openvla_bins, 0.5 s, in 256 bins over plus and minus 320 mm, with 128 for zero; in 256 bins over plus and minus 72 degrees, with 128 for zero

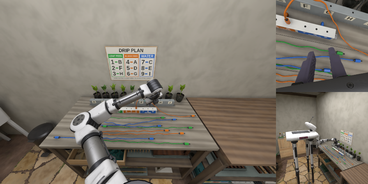R 99 74 661, 8 44 90, 89 -44 14, 27. Base. Head 0 34. Camera 1437, 0 -83 -56

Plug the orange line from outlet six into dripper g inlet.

171 136 143 90 120 78 62 128 128 128 128 128
